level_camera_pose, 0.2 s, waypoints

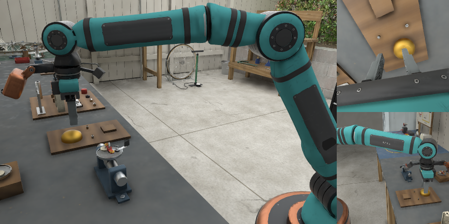R -270 293 678, 0 100 0, 34 0 -94, 40. Camera 356, 1 37 93, 100 -2 0
R432573420500600500534500406040

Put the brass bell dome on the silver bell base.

R432573415500600500548500412040
